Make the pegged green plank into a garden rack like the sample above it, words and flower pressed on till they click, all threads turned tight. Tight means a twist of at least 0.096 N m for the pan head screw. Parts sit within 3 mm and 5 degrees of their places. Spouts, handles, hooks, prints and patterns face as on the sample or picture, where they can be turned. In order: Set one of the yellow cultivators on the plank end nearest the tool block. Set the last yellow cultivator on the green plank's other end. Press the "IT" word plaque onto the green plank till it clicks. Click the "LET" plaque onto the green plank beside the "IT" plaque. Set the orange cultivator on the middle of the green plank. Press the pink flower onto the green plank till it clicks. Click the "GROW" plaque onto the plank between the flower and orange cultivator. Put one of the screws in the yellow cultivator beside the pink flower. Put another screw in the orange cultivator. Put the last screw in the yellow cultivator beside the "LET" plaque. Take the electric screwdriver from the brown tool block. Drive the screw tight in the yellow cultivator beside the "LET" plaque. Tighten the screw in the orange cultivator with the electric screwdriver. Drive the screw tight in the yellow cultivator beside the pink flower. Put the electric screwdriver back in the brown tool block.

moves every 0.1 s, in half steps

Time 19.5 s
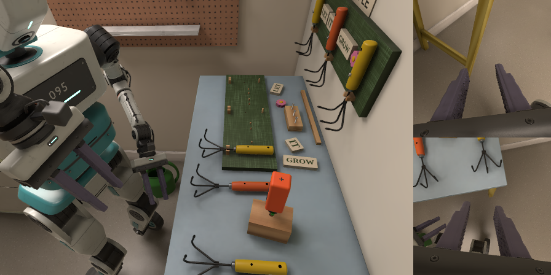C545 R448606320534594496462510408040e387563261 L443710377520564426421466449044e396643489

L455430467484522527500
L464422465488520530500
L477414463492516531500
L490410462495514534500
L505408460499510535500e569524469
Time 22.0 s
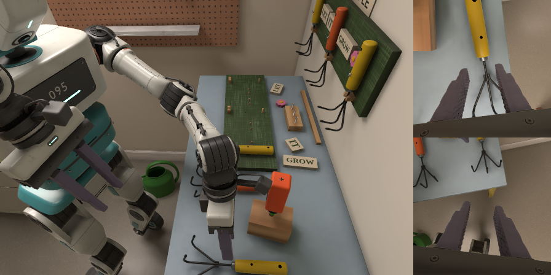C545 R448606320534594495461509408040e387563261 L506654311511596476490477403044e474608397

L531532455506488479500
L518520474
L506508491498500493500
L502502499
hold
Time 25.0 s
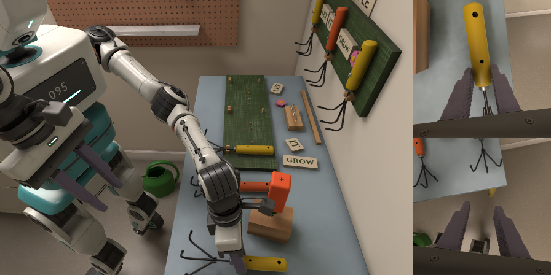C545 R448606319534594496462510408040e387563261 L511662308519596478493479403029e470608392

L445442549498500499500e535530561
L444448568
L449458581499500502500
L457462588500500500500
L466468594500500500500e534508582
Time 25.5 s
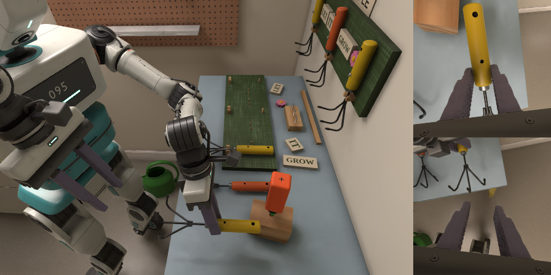C545 R448606320534594496462510408040e387563261 L497648326520595476492477403029e478617410

L473470598500500500500e545482595
L478474602e544464603
L480478602502500501500e538454606
L484482603e529446607
L488484606502500499500e519442613
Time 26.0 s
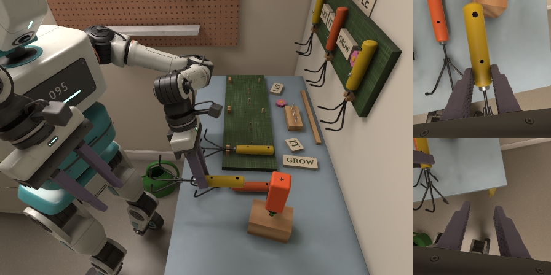C545 R448606320534594496462510408040e387563261 L491641354522594475492476403029e488608439

L491484608e504458609
L496486607504498501500e491478603
L498490607506498500500
L500490608
L504492609505500497500
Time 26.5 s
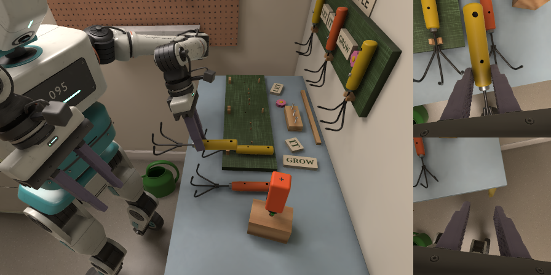C545 R448606320534594496462510408040e387563261 L489638384523595478492479403029e484601468

L505494609507500498500
L508496608506498500500
L508496606506498500500
L510498608507498498500
L512500607507498498500
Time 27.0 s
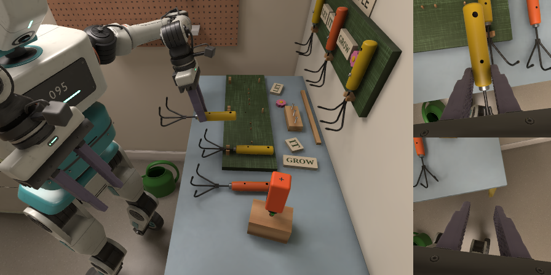C545 R448606320534594496462510408040e387563261 L491637414525595483493484402029e465592498

L515500606506500500500
L517502606506500502500
L519504607506498502500
L521504605
L522506603e412456519
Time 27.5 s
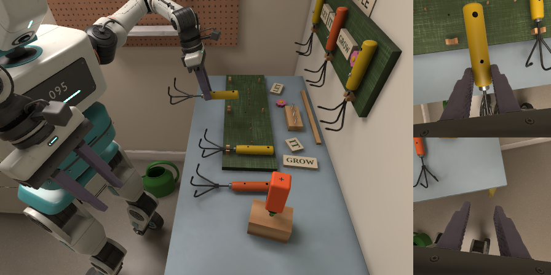C545 R448606320534594496462510408040e387563261 L495638444524596487493488401029e436575514

L524508604502500501500
L526510602501500502500
L531512600499500502500
L534514596498500501500
L536516595498500501500
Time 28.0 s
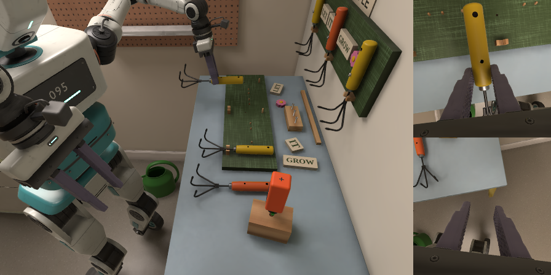C545 R448606320534594496462510408040e387563261 L503641472522596485493487401029e421569515

L541520592497500503500
L546524589495500503500
L554528583496502501500
L559532578496502501500
L563536565498500501500
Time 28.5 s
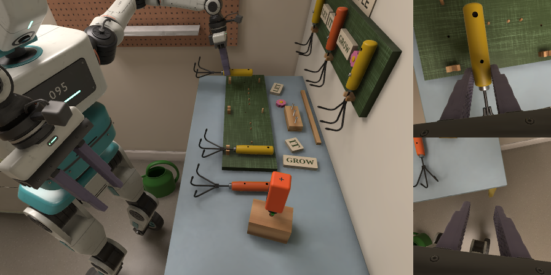C545 R448606320534594496462510408040e387563261 L516649496519596480492481402029e429573515

L567540549498500501500
L558534530
L541524515
L523512506501498498500
hold
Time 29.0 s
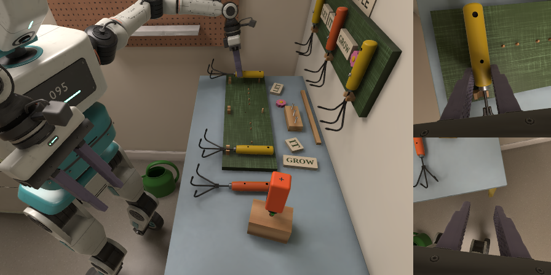C545 R448606320534594496462510408040e387563261 L529657504518596478493479403029e443581512

hold
hold
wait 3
L502496501
hold
hold
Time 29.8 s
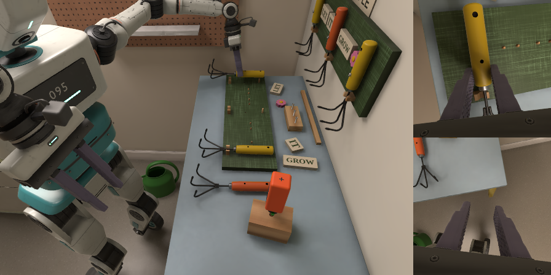C545 R448606320534594496462510408040e387563261 L530657504519596478493479402029e443581512

hold
L499504502500502500500
L499508504
L499514502500502500500
L500518500
L500520500
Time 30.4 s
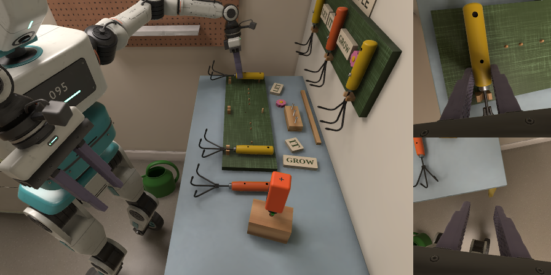C545 R448606320534594496462510408040e387563261 L530660505518596478492479403029e444582511

L500522500
L500522500
L500518500
L500510500
hold
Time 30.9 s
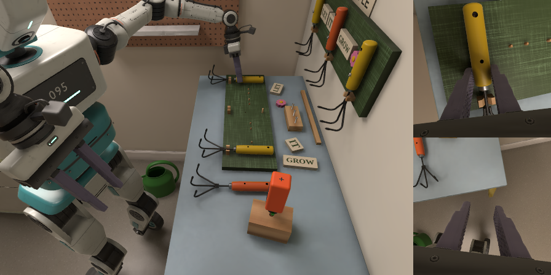C545 R448606320534594496462510408040e387563261 L530664505519596478492479403029e445582511

hold
L500500500
hold
hold
hold
L500500500500500500511
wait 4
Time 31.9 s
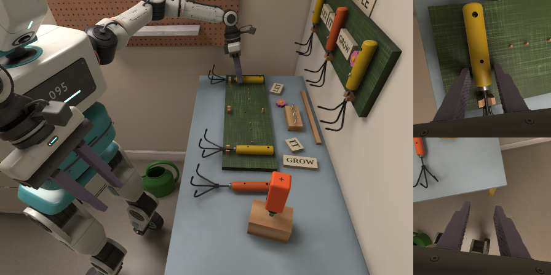C545 R448606320534594496462510408040e387563261 L530664505518596478492479403040e445582511

hold
hold
L500488500
L501468498
L502442492
L506424485502498499537
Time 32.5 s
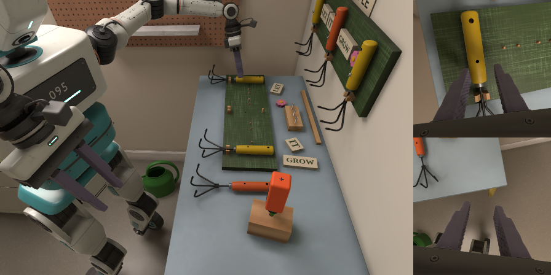C545 R448606320534594496462510408040e387563261 L530655504519596478492479402040e444581511

L517430459507494496500
L530452427512492493500
L539468411513490491500
L540478407513488489500
L540486405511488489500
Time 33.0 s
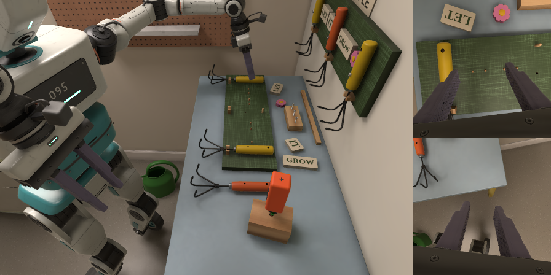C545 R448606320534594495461509408040e387563261 L539644483528596492500492400077e447583510

L540490405509490490500
L539496403506490491500
L539502401502490492500
L539506403500492492500
L539510403498492493500
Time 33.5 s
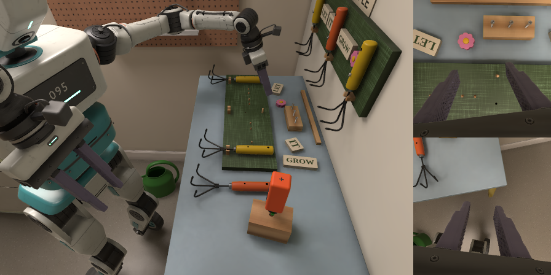C545 R448606320534594495462509408040e387563261 L551644456536593499509495400077e463592499

L537516402497492495500e558520441
L537520402499492498500e555520434
L536524404499492498500
L534530406501492498500
L535534408503490497500
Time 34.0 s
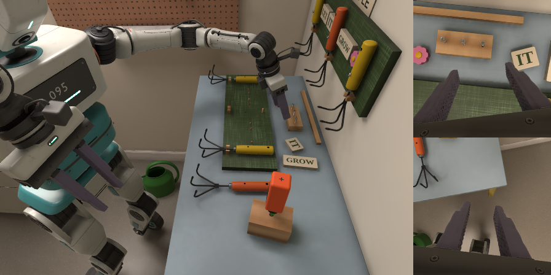C545 R448606320534594495461509408040e387563261 L561650429537593502517495402077e479599479

L535536410504490495500
L533540416505492495500
L531544424507492496500
L525538438505492495500
L515528459504494495500
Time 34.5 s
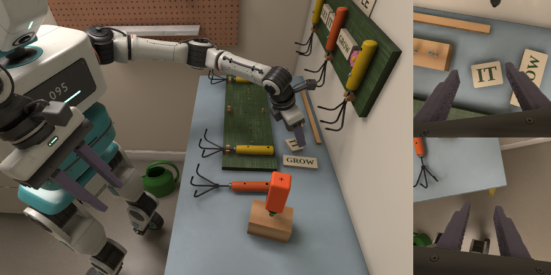C545 R448606319534594495461510408040e387563261 L570661408540591510525499403077e488604454

L508516479
hold
hold
hold
hold
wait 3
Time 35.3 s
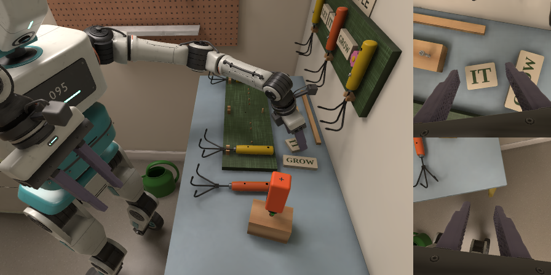C545 R448606320534594496462510408040e387563261 L570662407541591510526499403077e488604451

L501516504
L500530506502498501500
L500534506
L501530502500500500460
L501518502500500500460
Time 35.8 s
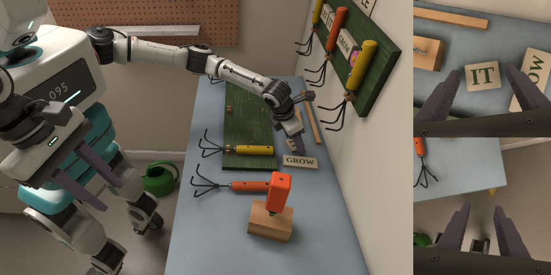C545 R448606320534594496462510408040e387563261 L570669408540591511527500404077e487607451

L500508500500500500460
L500502500500500500460
L498502499500500500490
L500502500500500500490
L500502500500500500490
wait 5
L499484502e503488505
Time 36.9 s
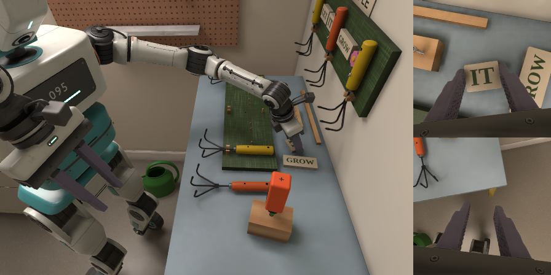C545 R448606320534594496462510408040e387563261 L570670408541591511526500404055e487608450

L496466507e505480514
L485454531500504500500
L470454556499510502500
L461462576499514502500
L454472587499514502500
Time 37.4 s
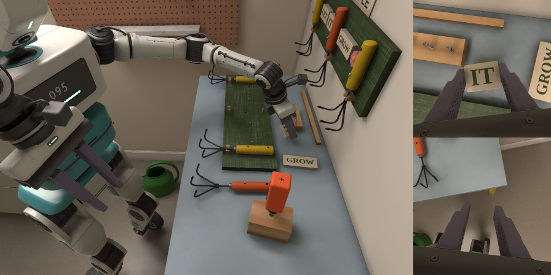C545 R448606320534594496462510408040e387563261 L564659419541591509520500402055e484603467

L452480591499514502500
L452484591499516502500
L451488590499516502500
L451492590499514502500
L452500593501514502500
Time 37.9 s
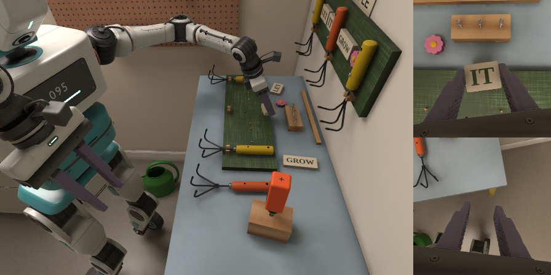C545 R448606320534594496462510408040e387563261 L550655444542591502506500400055e468597494

L452504591500516500500
L454510587500514500500
L458516578500512500500
L471522554500510500500
L483526533
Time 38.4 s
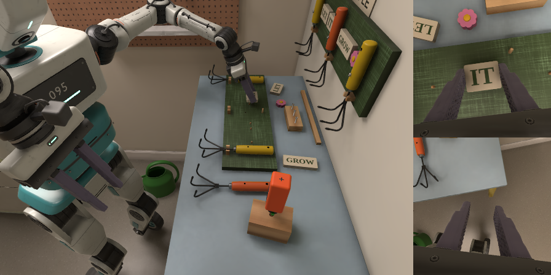C545 R448606320534594496462510408040e387563261 L539658465542591497493500400055e449584509

L492518514
hold
hold
L502506501500502500500
L502510501
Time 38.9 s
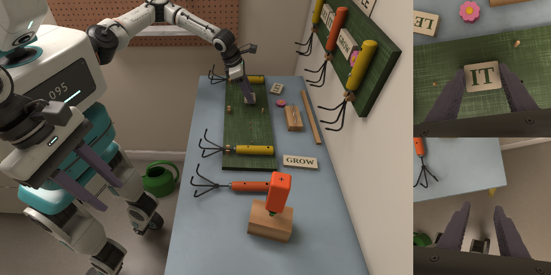C545 R448606320534594496462510408040e387563261 L538662467542591497492500400055e448584510

L500516500
L499518502502500501500
L500520500
L500520500
hold
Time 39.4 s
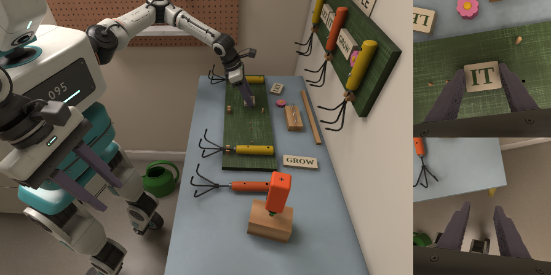C545 R447606320534594496462510408040e387563261 L538665467542591497492500400055e449584509

L501512502
hold
hold
L502502501500500500500
hold
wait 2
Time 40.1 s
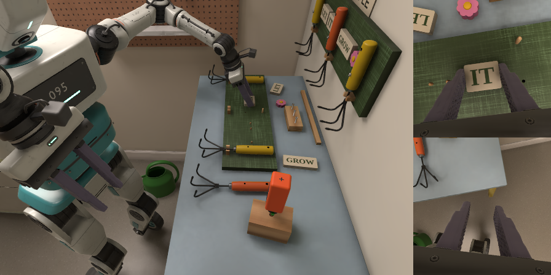C545 R448606320534594496462510408040e387563261 L538665467542591497492500400055e449584509

L500500500
hold
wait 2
L500500500500500500510
L500500500500500500509
hold
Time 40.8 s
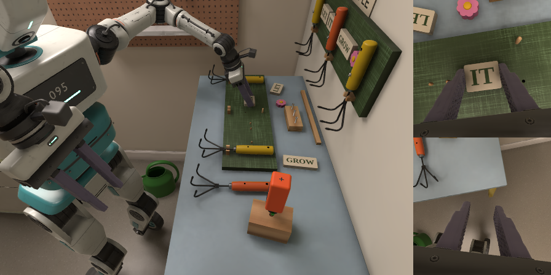C545 R448606320534594496462510408040e387563261 L538665467542591497492500400064e449584509

hold
L500498500
L500486500
L501468502499500502500
L507444504499496502500
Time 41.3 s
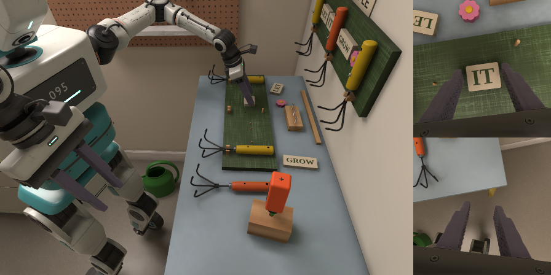C545 R448606320534594496462510408040e387563261 L538660468541591497492500400064e448584510

L512432509501490502500
L522450516501478504500
L533476523498468506500
L538492527499464504500
L540498528499464502500
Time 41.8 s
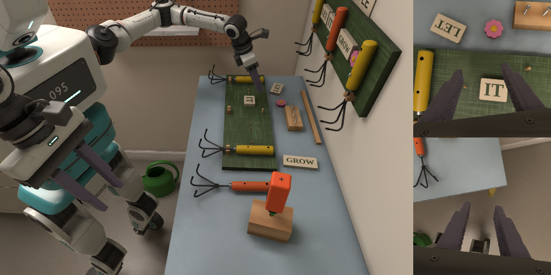C545 R448606320534594496462510408040e387563261 L546651473537593506518500402064e454588506

L540502528498464499500
L540504529498464499500
L538506529498464499500
L538510527497464497500
L540512528499464498500
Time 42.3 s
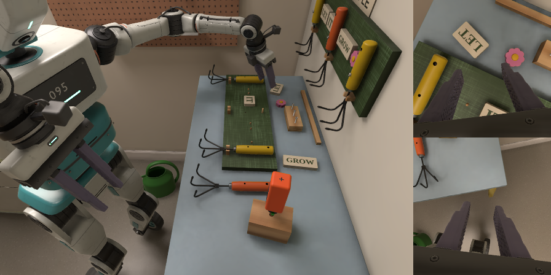C545 R448606320534594496462510408040e387563261 L556652482533593516551497414064e463594499

L538514527499464498500
L537516525501464498500
L534518526502464501500
L532520525504464501500
L531524525506466500500
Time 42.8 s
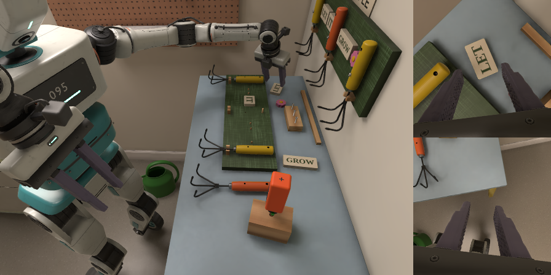C545 R448606320534594495461510408040e387563261 L566658489525593527578498437064e474599486

L529524524508466500500
L525522521509470498500
L519518514507478498500
L513512512505484497500
hold
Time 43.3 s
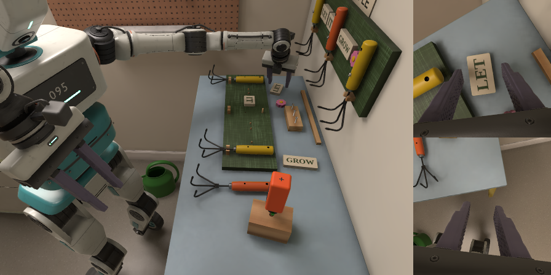C545 R448606320534594495462510408040e387563261 L571663493518591537590500456064e483600470

hold
hold
L500502500
L499514504
L498526508500498500500
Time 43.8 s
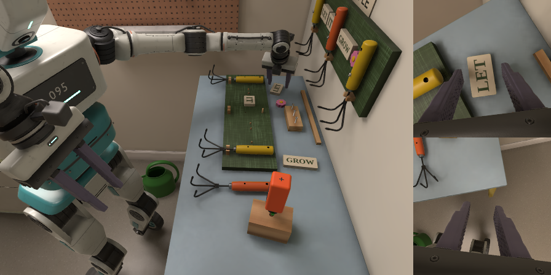C545 R448606320534594496462510408040e387563261 L571665494518591538590500456064e483600470

L498532506
L499530502500500500460
L499520502500500500460
L500508500500500500460
L500502500500500500460
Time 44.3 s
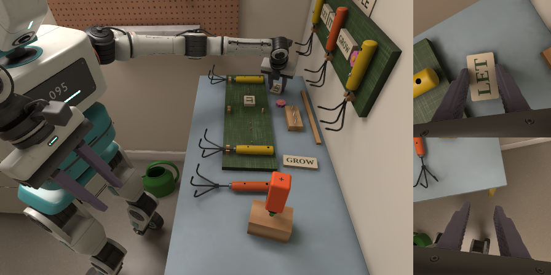C545 R448606320534594496462510408040e387563261 L571670495518591538590500457042e484602469

L500500500500500500460
L500500500500500500490
L500500500500500500490
L500500500500500500490
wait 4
L500482500
L498464499500502500500
L494464498499514504500
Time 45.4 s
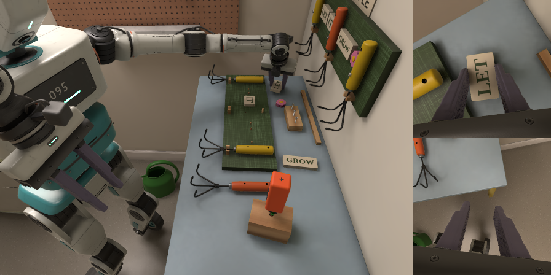C545 R448606320534594496462510408040e387563261 L571665494519591537589500455042e483601470

L492474498496524507500
L490484497494530509500e484486537
L491488495494534507500
L489490495493536504500
L489492495493536502500
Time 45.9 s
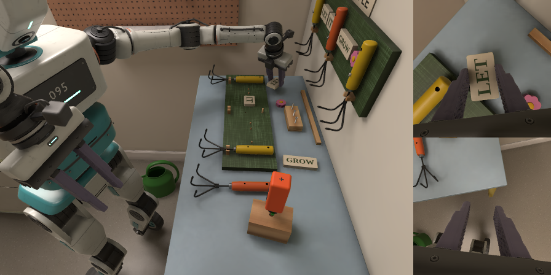C545 R448606320534594496462510408040e387563261 L568661493523594526570502429042e478599481

L491492495498536499500
L491492495501536498500
L489492495501534498500
L488490497501534498500
L490492497505536497500
